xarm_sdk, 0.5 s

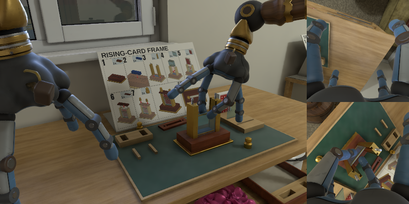R 599 -282 865, 5 46 -88, 99 -11 0, 13, tips 0 -17 179, 135 0 166, 0 16 179, -136 0 165. L 547 143 906, 1 -10 -100, -83 56 -7, 195, tips 0 110 179, 110 0 179, 0 -110 179, -110 0 179. Base. Camera 154 155 1127, 81 -47 -35, -52 -85 -5
right.set_servo_cartesian([599.1, -282.3, 865.4, 179.9, -27.8, 83.9])
right.set_gripper_position(58)
right.move_thumb(0.0, -16.6, 179.4)
right.move_index(135.4, 0.1, 166.2)
right.move_middle(-0.1, 16.3, 179.0)
right.move_ring(-135.8, -0.1, 165.0)
left.set_servo_cartesian([546.5, 142.8, 906.4, -176.2, -4.2, -124.2])
left.set_gripper_position(850)
left.move_thumb(0.0, 109.8, 178.8)
left.move_index(109.8, 0.0, 178.8)
left.move_middle(0.0, -109.8, 178.8)
left.move_ring(-109.8, 0.0, 178.8)
base.move(0.0, 0.0, 0.0)

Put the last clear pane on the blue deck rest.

right.set_servo_cartesian([598.6, -282.5, 901.2, 179.9, -27.8, 83.9])
right.set_gripper_position(60)
right.move_thumb(0.0, -17.0, 179.4)
right.move_index(145.7, 0.1, 158.1)
right.move_middle(-0.1, 17.1, 179.0)
right.move_ring(-146.0, -0.1, 157.4)
left.set_servo_cartesian([546.5, 142.5, 906.4, -176.1, -4.2, -124.2])
